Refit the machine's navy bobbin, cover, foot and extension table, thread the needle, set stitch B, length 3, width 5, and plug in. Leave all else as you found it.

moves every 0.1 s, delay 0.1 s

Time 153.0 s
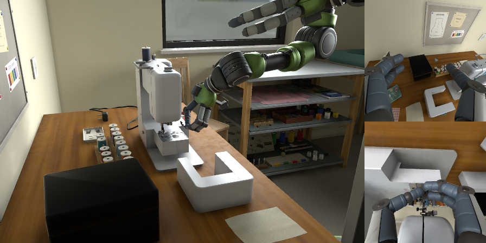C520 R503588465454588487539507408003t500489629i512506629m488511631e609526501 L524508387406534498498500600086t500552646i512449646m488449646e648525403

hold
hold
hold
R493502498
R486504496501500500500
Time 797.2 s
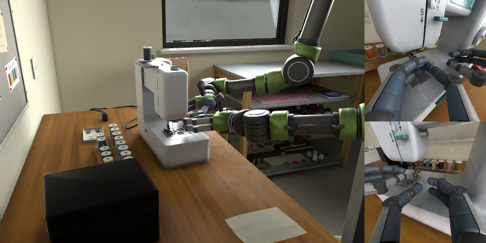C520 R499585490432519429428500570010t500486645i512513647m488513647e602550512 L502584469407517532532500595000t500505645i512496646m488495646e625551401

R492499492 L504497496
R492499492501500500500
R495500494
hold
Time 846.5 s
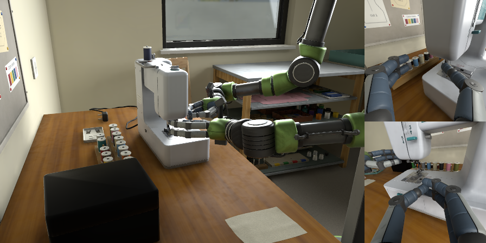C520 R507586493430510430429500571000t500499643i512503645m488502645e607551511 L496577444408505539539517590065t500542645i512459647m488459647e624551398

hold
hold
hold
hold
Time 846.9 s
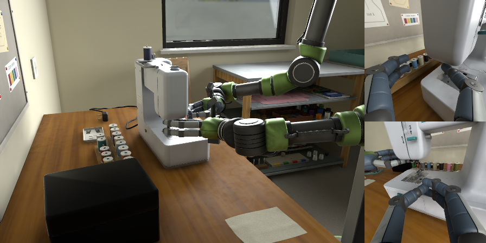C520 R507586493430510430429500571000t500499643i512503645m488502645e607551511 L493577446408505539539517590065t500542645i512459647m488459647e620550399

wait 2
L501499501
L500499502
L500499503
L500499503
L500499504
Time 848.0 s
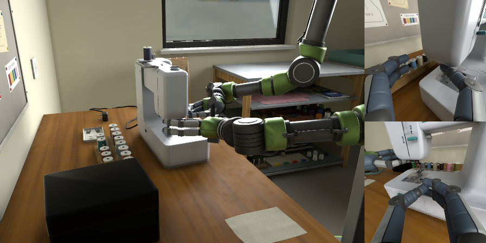C520 R507586493430510430429500571000t500499643i512503645m488502645e607551511 L493577448408505539540517590062t500539645i512459647m488459647e620550399

L500499499t500507501
Lt500508501
Lt500508501
Lt500508500
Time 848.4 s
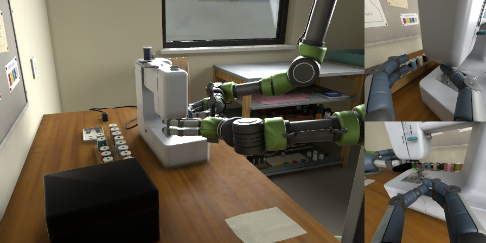C520 R507586493430510430429500571000t500499643i512503645m488502645e607551511 L492577447408505540540517590063t500539646i512459647m488459647e620550399

hold
Lt500508500
L501501502499499499500
L501505502498498498500t500508500
L502508503497496496500
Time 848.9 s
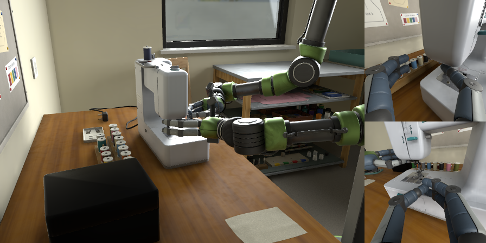C520 R507586493430510430429500571000t500499643i512503645m488502645e607551511 L492577447408506539539517590064t500541646i512459647m488459647e620550399

L502510503496495495500t500508500
L502510503495495495500
L502510503495495495500t500509500
L502510503495495495500
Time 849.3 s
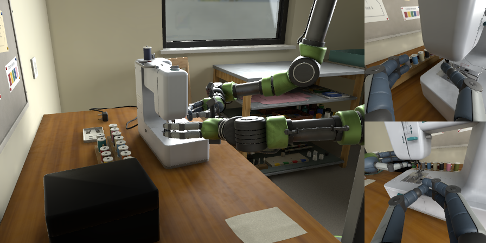C520 R507586493430510430429500571000t500499643i512503645m488502645e607551511 L493581447407512535536520591065t500541646i512459647m488459647e621550399

L502510503495495494500
L502510503496495494500
L502510503496494495500t500509499
L501508503497495496500
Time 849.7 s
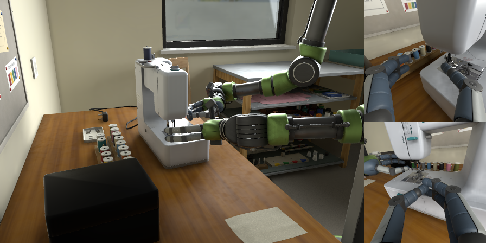C520 R507586493430510430429500571000t500499643i512503645m488502645e607551511 L493584447406519529533522592065t500541646i512459647m488459647e623551399

Lt500510500
Lt500510500
hold
Lt500510500
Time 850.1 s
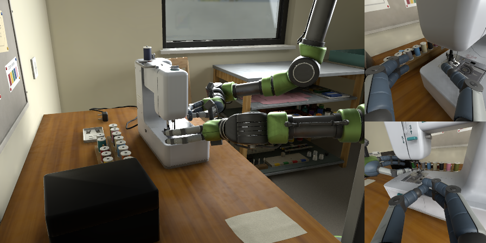C520 R507586493430510430429500571000t500499643i512503645m488502645e607551511 L493586447406522525530523593065t500541645i512459647m488459647e623551399

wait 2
R500499500 L502501501499501500500t500510500
L503501499
R499500500 L506500497t500510500
R499500499 L510499496t500504500i500501500m500501500
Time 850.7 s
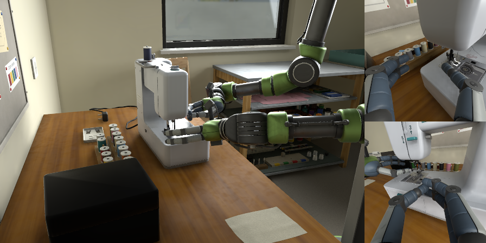C520 R507586493430510430429500571000t500499643i512503645m488502645e607551511 L493586447406522525530523592066t500542645i512459647m488459647e623551399

R499500499 L512499499t500496500i500503500m500503500
R499499499 L513498501t500491499i500505499m500505499
R499499499 L512499503t500489499i500506499m500506499
R498499499501500499500 L512498504m500505500
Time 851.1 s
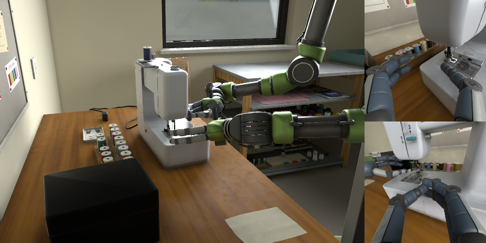C520 R506586493430510430429500571000t500499643i512503645m488502645e607551511 L496586446406522526531524592059t500538645i512463646m488463646e626551399

L511499507502500500500t500499501i500501501m500501501
R499500499 L512500511504499500500t500500501i500502501m500502501
R499500499 L512500513506499500500t500497500i500502500m500502500
R499500498 L512500514507499501500t500497500i500503500m500503500
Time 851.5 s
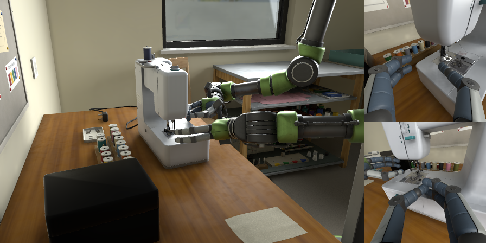C520 R505586493430511430429500571000t500499643i512503645m488502645e606551511 L500585449406522526530522593052t500535646i512466647m488466647e629551398

R499499498 L512500514508499501500
R499499498 L512501515508499501500t500495499i500505499m500505499
R498499499 L512501515508498501500t500499500i500501500m500501500
L512501515507498501500t500497500i500502500m500502500
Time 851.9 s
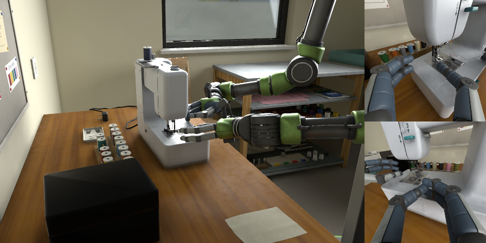C520 R505586492430512430429500571000t500499643i512503645m488502645e606550511 L503586453405519526529514595044t500530645i512469646m488470646e631551398

L509501517507499500500t500498501i500502501m500502501
L507501519506499501500t500496500i500504500m500504500
L504500521506499501500t500495500i500505500m500505500
L504501522506499501500t500495500i500505500m500505500
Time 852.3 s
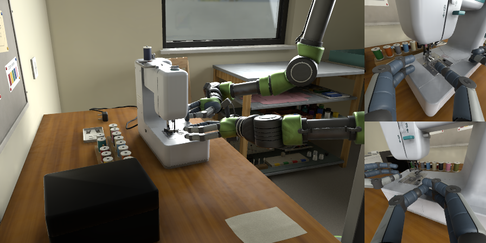C520 R504586492430512430429500571000t500499643i512503645m488502645e605550511 L506586459405517526527507596038t500527645i512472647m488472647e632551398

L504501523506499501500t500495500i500505500m500505500
L504501522505499501500i500505500m500505500
R501499499 L503501516504500500500i500502500m500502500
Lt500494498i500504499m500504499
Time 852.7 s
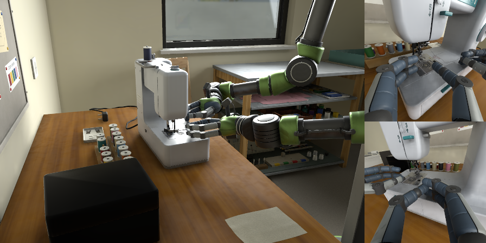C520 R504586492430512430429500571000t500499643i512503645m488502645e605550511 L507586466404515526526502597027t500522645i512478646m488478647e630551399

Lt500498500i500501500m500501500
Lt500501500i500501500
L501499500t500503501
hold
hold
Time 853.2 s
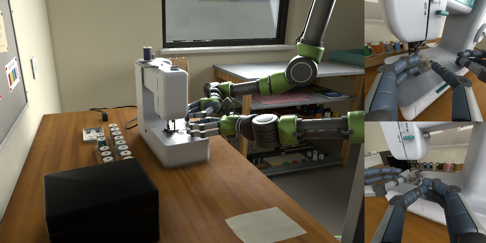C520 R504586492430512430429500571000t500499643i512503645m488502645e605550511 L507587467405515526527500596025t500521645i512479646m488479646e629551400

L497498502t500501500
L493498505500500501500t500501500i500499500m500499500
R500499500 L490497507t500501500
L489498508t500502500i500498500m500498500
R500499501500501500500 L488498509
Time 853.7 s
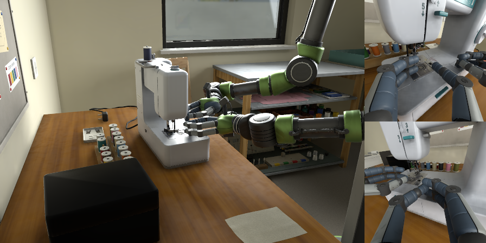C520 R504586492430512430429500571000t500499643i512503645m488502645e605550511 L504586469404514526527501596027t500523645i512479646m488478647e627551401

R500499502 L487499509t500502500i500498500m500498500
R500499503500502500500 L487499510501499500500
R499499503 L488499510t500499500m500501500
R499499502500502500500 L490500508500501500500t500496499i500503499m500503499
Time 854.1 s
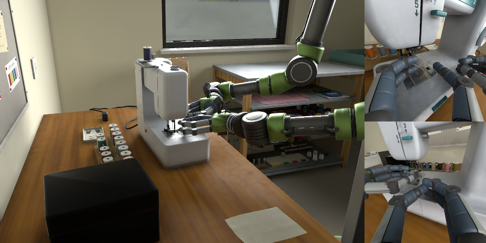C520 R504586493429512431430500571000t500499643i512503645m488502645e605550511 L500586472404514526526500597031t500525645i512477646m488477647e623550403

R499499502 L492499506500502500500t500497500i500503500m500503500
R499499502501502500500 L494500503t500497500i500504500m500504500
R499499502 L496499502500502500500t500499500i500499500m500501500
L498499502500502500500t500495499i500502500m500503500
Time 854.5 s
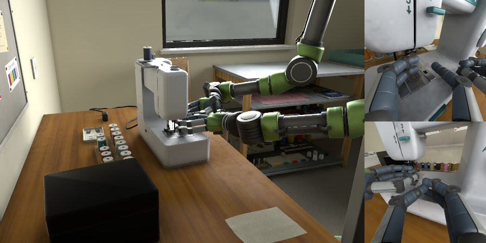C520 R503586494428512432431500573000t500499643i512503645m488502645e605550511 L497586474405514527527500596024t500521645i512480646m488480646e619550405

R500500501500501500500 L499500502500502500500t500492498i500505499m500505499
Lt500492497i500506498m500506498
L500499501500502500500t500494498i500506498m500506498
L500499501t500496499i500504499
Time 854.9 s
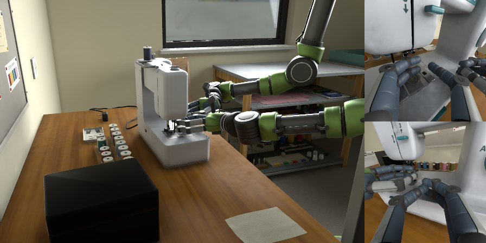C520 R503586494427512433432500573000t500499643i512503645m488502645e606550511 L497586475405514529529500596012t500513643i512484645m488485645e618549405

L500499501500502500500
L500499500t500498500i500502500m500502500
Lt500498500i500502500m500502500
L500499498500501500500m500502500
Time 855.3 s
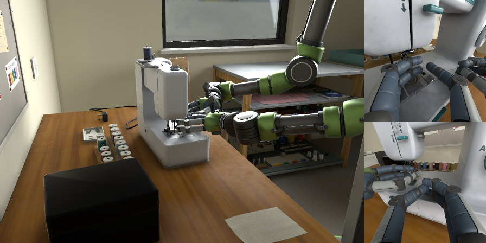C520 R503586494427512433432500573000t500499643i512503645m488502645e606550511 L497586475406514531531500595005t500510642i512487644m488488644e617549406

Lt500498500i500502500m500502500
L501499498500501500500i500502500m500502500
Lt500498500i500502500m500502500
L501499499500501501500i500502500m500502500
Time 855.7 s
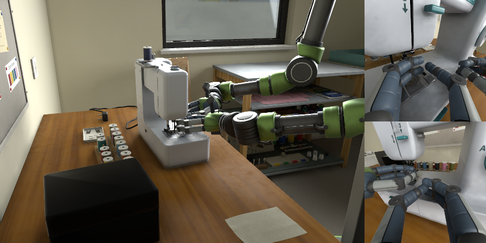C520 R503586494427512433432500573000t500499643i512503645m488502645e606550511 L496586475406514532532500595001t500508642i512489644m488490644e617549405

Lt500498500i500502500m500502500
Li500502500m500502500
Lt500498500i500502500m500502500
Li500502500m500502500
Lt500498500i500502500
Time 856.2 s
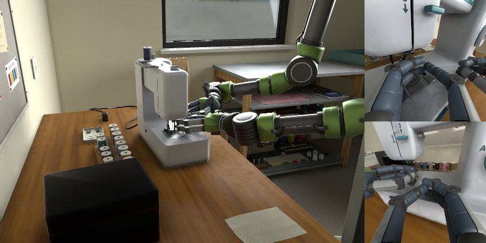C520 R503586494427512433432500573000t500499643i512503645m488502645e606550511 L496586475406513532533501595000t500506642i512492644m488493644e617549405

Li500502500m500502500
Lt500498500i500502500
Lt500498499m500503499
Lt500497499i500502499
Li500503499
hold
R501499499 L501499499
R501499497500499500500 L502499497500500499500
R500499495 L504499495
R499499493501498499500 L505499493
R498499492501498499500 L506499492499500499500
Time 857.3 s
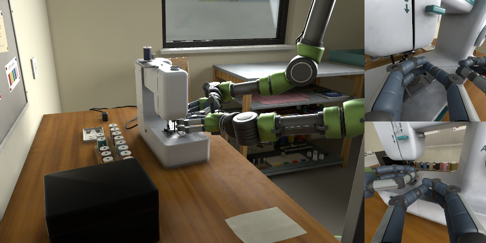C520 R503586494427512432432500573000t500499643i512503645m488502645e605550511 L497586474406514532533501595000t500504643i512494644m488494645e617549405

R498498492501497499500 L507499492
R498499491 L507499492499501499500
R498499490501497499500 L506499491498502499500
R497499488 L506499489497503499500
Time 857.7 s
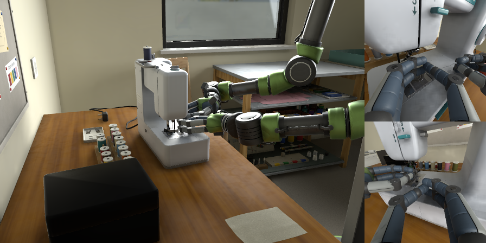C520 R502586491429513431430500571000t500499643i512503645m488502645e604550511 L498586472407515532533501594000t500504643i512494644m488494645e619550404

R497499486501498499500 L506499487497504499500
R497499485501498500500 L506499487497505499500
R497499485501498500500 L506499487496505499500
R497499485501498500500 L506499488496505499500
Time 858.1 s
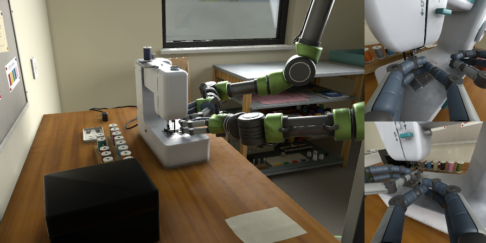C520 R501586488431515429428500570000t500499643i512503645m488502645e603550511 L500586469408517535536503593000t500504643i512494644m488494645e622550402

R497499485 L505500488496505499500
R496499486500498500500 L503500489497505500500
R496499486 L502500489497506500500
R495499487 L501500489498506500500
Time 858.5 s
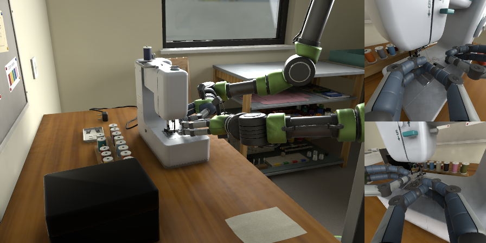C520 R500586484432515428427500568000t500499643i512503645m488502645e602550511 L501586466410520539541507591000t500504643i512494644m488494645e623551401

R495499487500499500500 L501499489498506499500
R495499487 L501499489497505499500
R495499486 L500499490497502499500
R496499487 L498499491497499500500
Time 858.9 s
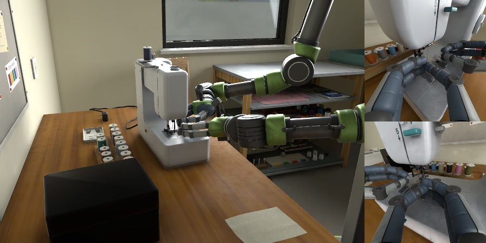C520 R498586479433515427426500567000t500499643i512503645m488502645e601550510 L501586462413521545547509588000t500504643i512494644m488494645e622550400

R497499490 L496499494498497500500
R498499495 L496499496
R498499498 L495500498499498500500
R498499500 L496500499
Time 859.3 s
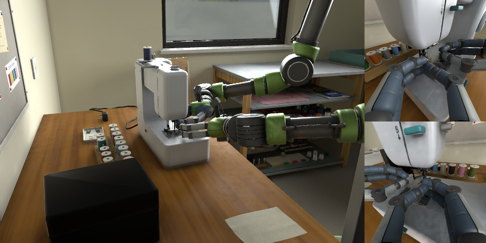C520 R496586476434515427426500567000t500499643i512503645m488502645e600550510 L500586460413523543546511588000t500504643i512494644m488494645e622550400

L497500499500499500500
hold
hold
hold
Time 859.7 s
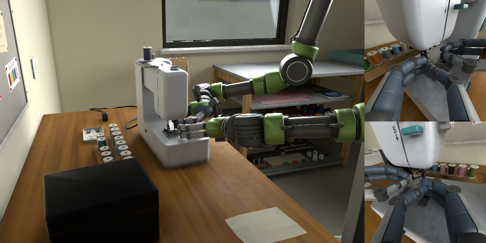C520 R495586476434515427426500567000t500499643i512503645m488502645e599549510 L499587460412523542545511588000t500504643i512494644m488494645e621550400

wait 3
R500500499 L499499499499503500500
L498499498498506499500
R499500498501499500500 L497499497497509499500
R499499498 L496499496497510499500t500499500i500501500m500501500
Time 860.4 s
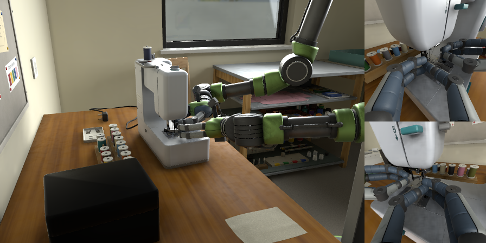C520 R495586476434515427426500567000t500499643i512503645m488502645e599549510 L499587459413523544547512587000t500504643i512494644m488495644e620550400

R499499498 L496500496498508499500t500498499i500502500m500502500
R499499498 L497500496500505500500t500497499
R499499498 L497499497501502500500
R499499498 L498499497502500501500t500500501i500501500m500500501
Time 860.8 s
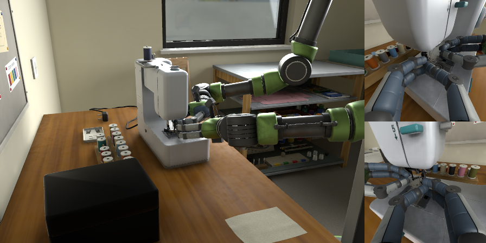C520 R495586475434516426425500567000t500499643i512503645m488502645e598549510 L498587459418525551555513583000t500504643i512495645m488496644e616550400

R499499498 L498499498503500501500
L499500498503499502500t500499500m500501500
R499499499 L499500498503500502500m500502499
R499499499 L499500498503499502500t500499500m500501500
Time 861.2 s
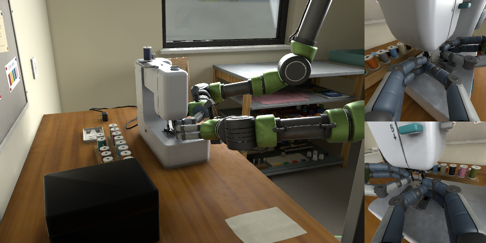C520 R494586475434516426425500567000t500499643i512503645m488502645e598549510 L497587458418523551555512583000t500505644i512494645m488494646e616549400

R499499499
hold
R499500499
L501499499m500501500
